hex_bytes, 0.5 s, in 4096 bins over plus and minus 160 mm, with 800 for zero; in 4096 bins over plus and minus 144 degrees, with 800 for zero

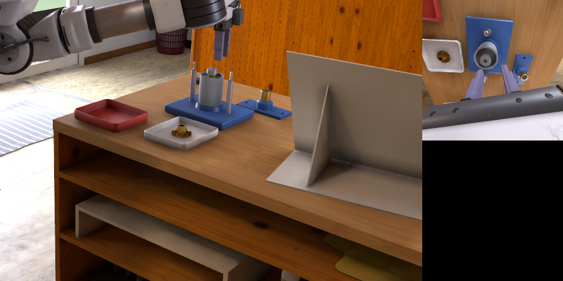R 57 448 1669, 0 100 0, 32 0 95, 35. Base. Camera 608, 3 38 93, 100 -7 0

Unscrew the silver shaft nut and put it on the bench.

8A47588628007FFAE0ADF800800800
